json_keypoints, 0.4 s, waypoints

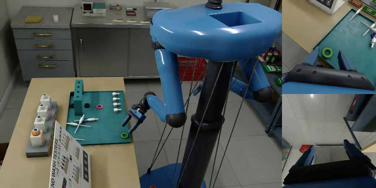R 211 -215 129, 52 0 -85, 0 100 0, 94. L 127 363 64, -14 69 -71, 98 20 0, 62. Base. Camera -945 868 1160, 72 -39 -58, -43 -90 7
{"right": {"points": [148.3, -214.8, 231.0, 210.8, -272.1, 128.8, 211.0, -158.1, 128.5]}, "left": {"points": [144.2, 280.5, 149.4, 167.0, 371.5, 64.1, 87.0, 354.9, 64.2]}, "base": [0.0, 0.0, 0.000]}

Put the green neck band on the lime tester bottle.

{"left": {"points": [139.6, 297.2, 110.2, 162.4, 388.2, 25.0, 82.4, 371.6, 24.9]}}
